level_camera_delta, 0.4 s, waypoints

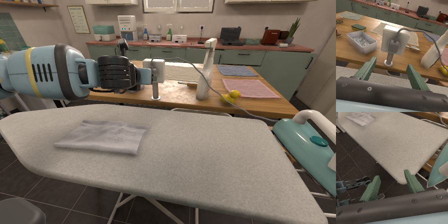R 347 236 80, -50 70 50, 71 1 70, 60. L -92 187 503, 16 38 91, 99 0 -17, 75. Camera 1324, 0 57 82, 100 0 0

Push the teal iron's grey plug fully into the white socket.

done
